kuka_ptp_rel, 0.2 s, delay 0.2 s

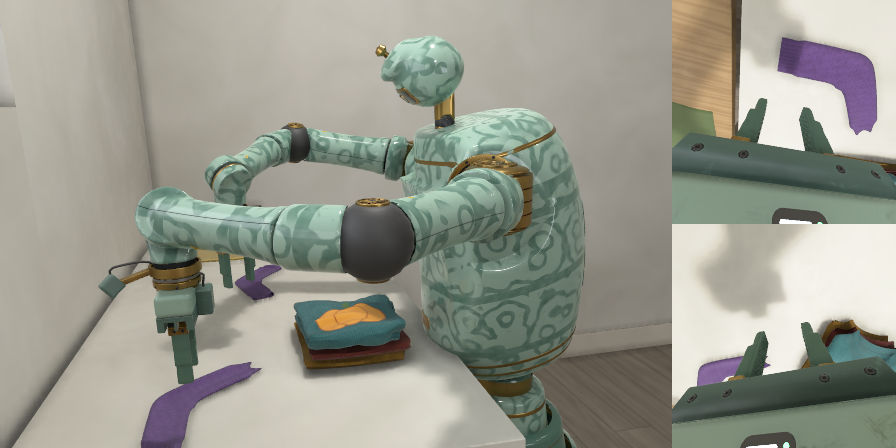R joints 116 18 -105 88 -106 97 -93, 531 -65 929, -1 -2 -100, -76 -64 1, 45. L joints 104 50 -89 86 -127 113 1, 570 323 927, 0 1 -100, 5 -100 -1, 44. Torso joints 239. Base. Camera 400 1085 1282, -6 -97 -22, -99 8 -6

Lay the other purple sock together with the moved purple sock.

R: PTP_REL {A1 -1.35, A2 -6.11, A3 0.46, A4 -5.03, A5 -0.18, A6 -0.53, A7 2.10}
L: PTP_REL {A1 -1.25, A2 -2.10, A3 -0.03, A4 -3.70, A5 0.06, A6 -1.56, A7 -0.81}
